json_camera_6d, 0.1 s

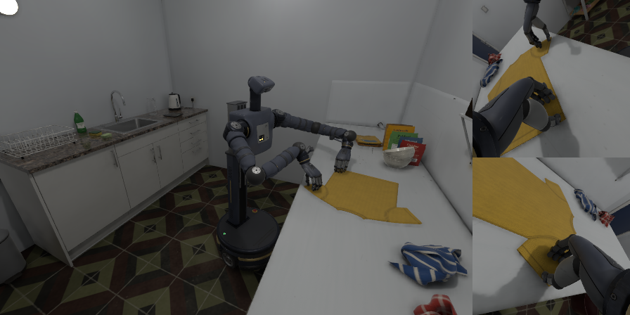R 421 156 1178, 1 91 41, 63 31 -71, 34, tips 15 22 124, 21 71 125, 4 71 125, -12 72 122, -27 74 109. L 646 74 1355, 1 91 40, 60 -33 73, 33, tips 15 -23 124, 21 -71 126, 4 -71 125, -12 -72 122, -28 -74 109. Base. Camera 1525, -1 -91 -41
{"right": {"position": [0.421, 0.156, 1.178], "rotation": [0.778, -0.265, 0.570, 0.629, 0.308, -0.714], "gripper": 0.034, "thumb": [0.015, 0.022, 0.124], "index": [0.021, 0.071, 0.125], "middle": [0.004, 0.071, 0.125], "ring": [-0.012, 0.072, 0.122], "little": [-0.027, 0.074, 0.109]}, "left": {"position": [0.646, 0.074, 1.355], "rotation": [-0.798, -0.234, 0.556, 0.603, -0.330, 0.727], "gripper": 0.033, "thumb": [0.015, -0.023, 0.124], "index": [0.021, -0.071, 0.126], "middle": [0.004, -0.071, 0.125], "ring": [-0.012, -0.072, 0.122], "little": [-0.028, -0.074, 0.109]}, "base": [0.000, 0.000, 0.000]}

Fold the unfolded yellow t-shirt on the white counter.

{"right": {"position": [0.422, 0.159, 1.179], "rotation": [0.778, -0.263, 0.571, 0.629, 0.312, -0.712], "gripper": 0.029, "thumb": [0.015, 0.026, 0.124], "index": [0.021, 0.067, 0.125], "middle": [0.004, 0.066, 0.125], "ring": [-0.012, 0.067, 0.122], "little": [-0.027, 0.069, 0.109]}, "left": {"position": [0.647, 0.076, 1.356], "rotation": [-0.797, -0.237, 0.555, 0.603, -0.331, 0.725], "gripper": 0.028, "thumb": [0.015, -0.027, 0.124], "index": [0.021, -0.065, 0.126], "middle": [0.004, -0.066, 0.125], "ring": [-0.012, -0.067, 0.122], "little": [-0.028, -0.069, 0.109]}, "base": [0.000, 0.000, 0.000]}
